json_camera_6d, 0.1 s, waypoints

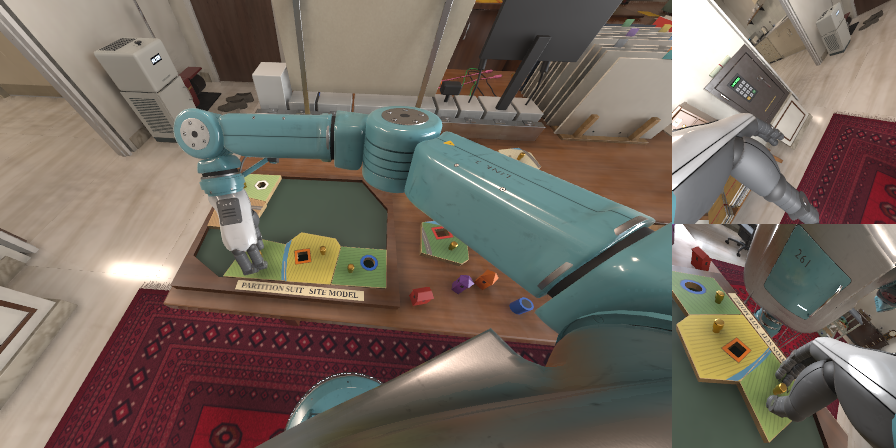R -152 58 442, 3 57 82, 18 81 -56, 25, tips 15 28 124, 23 69 125, 7 66 125. L -483 329 -81, 0 58 81, 87 40 -28, 96, tips 15 12 123, 21 -106 124, 4 -106 125. Base. Head -22 54. Camera 434, 0 -58 -81
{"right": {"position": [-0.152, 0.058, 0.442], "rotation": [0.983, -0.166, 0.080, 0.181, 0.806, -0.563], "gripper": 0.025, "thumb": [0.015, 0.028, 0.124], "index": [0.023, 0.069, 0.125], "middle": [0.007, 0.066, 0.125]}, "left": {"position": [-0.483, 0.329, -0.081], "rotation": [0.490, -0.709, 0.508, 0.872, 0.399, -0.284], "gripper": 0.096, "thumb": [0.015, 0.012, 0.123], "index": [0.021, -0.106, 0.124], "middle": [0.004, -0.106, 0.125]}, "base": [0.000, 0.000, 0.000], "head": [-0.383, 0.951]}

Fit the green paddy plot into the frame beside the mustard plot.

{"right": {"position": [-0.132, 0.029, 0.419], "rotation": [0.983, -0.165, 0.080, 0.182, 0.806, -0.563], "gripper": 0.011, "thumb": [0.016, 0.034, 0.122], "index": [0.023, 0.064, 0.124], "middle": [0.007, 0.064, 0.124]}, "left": {"position": [-0.483, 0.329, -0.081], "rotation": [0.492, -0.708, 0.507, 0.871, 0.403, -0.283], "gripper": 0.096, "thumb": [0.015, 0.012, 0.123], "index": [0.021, -0.106, 0.124], "middle": [0.004, -0.106, 0.125]}, "base": [0.000, 0.000, 0.000], "head": [-0.394, 0.940]}
